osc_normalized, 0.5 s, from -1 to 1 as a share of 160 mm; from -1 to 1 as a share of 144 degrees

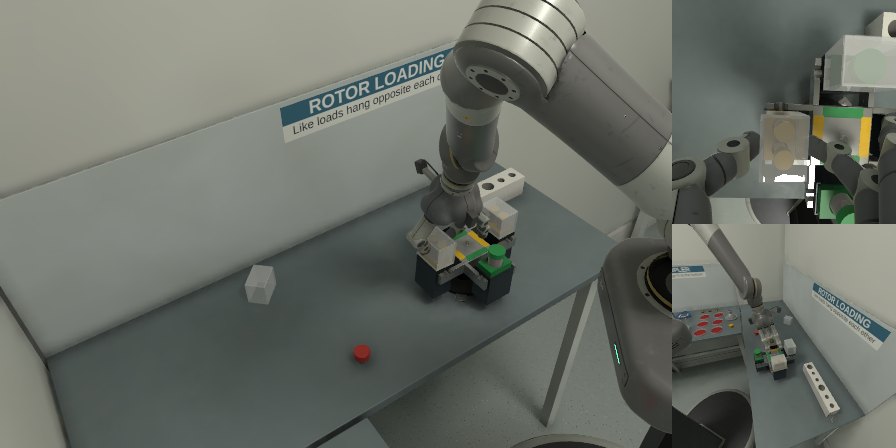R 408 -282 161, 14 -21 -97, -76 -65 3, 40, tips 0 -34 175, 30 103 174, 0 30 178, -30 94 176. Base. Camera 412 621 980, 17 -74 -65, -98 -17 -6

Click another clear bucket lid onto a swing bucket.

[0.000, 0.000, 0.000, 0.000, 0.000, 0.000, 0.36, 0.000, -0.064, 0.003, 0.000, -0.009, 0.006, 0.000, 0.100, 0.016, 0.000, 0.038, -0.019, 0.000, 0.000, 0.000]
